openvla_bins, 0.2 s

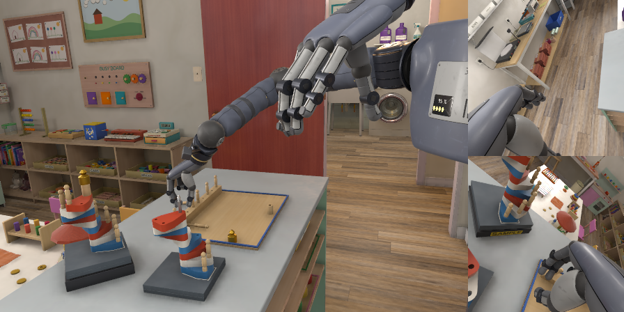R -144 131 1058, 9 96 25, -91 -2 41, 19, tips 15 30 124, 23 64 125, 6 64 125, -10 40 66, -22 39 59. L 113 -46 429, 5 96 26, 94 -13 30, 96, tips 15 12 123, 21 -106 124, 4 -106 125, -13 -107 122, -28 -104 102. Base. Camera 541, -5 -96 -26

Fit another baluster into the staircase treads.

117 123 151 127 98 120 55 128 128 128 128 128 128 128 128 128 128 128 128 128 128 128 128 128 128 128 128 128 255 128 128 128 128 128 128 128 128 128 128 128 128 128 128 128 128 128 128
